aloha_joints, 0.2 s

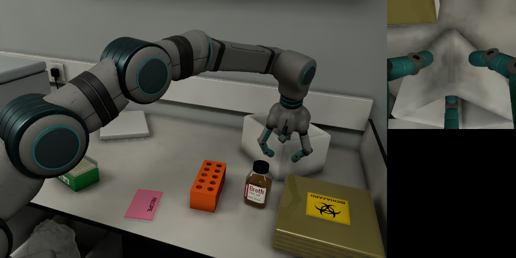R joints 73 49 5 46 9 64 -88, 228 -778 110, 21 -22 -95, 96 24 16, 60, tips 0 -41 178, 34 20 178, -34 20 178. Camera -427 -146 569, 82 -40 -42, -43 -90 3
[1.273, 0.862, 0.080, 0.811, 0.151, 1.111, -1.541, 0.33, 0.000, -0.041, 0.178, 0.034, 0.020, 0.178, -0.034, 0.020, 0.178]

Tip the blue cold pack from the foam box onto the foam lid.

[1.274, 0.865, 0.105, 0.835, 0.155, 1.057, -1.550, 0.28, 0.000, -0.038, 0.178, 0.033, 0.019, 0.178, -0.033, 0.020, 0.178]
